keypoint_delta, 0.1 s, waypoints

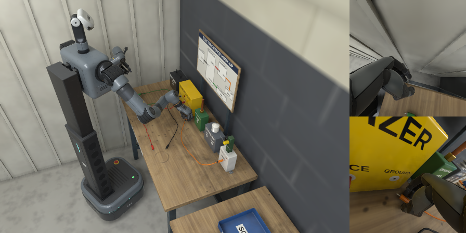R 76 1370 1479, -1 100 4, 94 2 -35, 23, tips 17 27 124, 25 67 125, 6 66 124, -13 40 67. L -386 1235 1892, 60 80 0, 72 -54 -43, 23, tips 17 -27 124, 25 -67 125, 6 -67 125, -13 -40 67. Base. Camera 2246, 0 68 74, 100 1 0

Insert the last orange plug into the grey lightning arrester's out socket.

R500503500494500500503500497t500500500i500501500m500500500r500500500 L501500500503498499496502503t499501500i500499500m500500500r500500500 B500500500
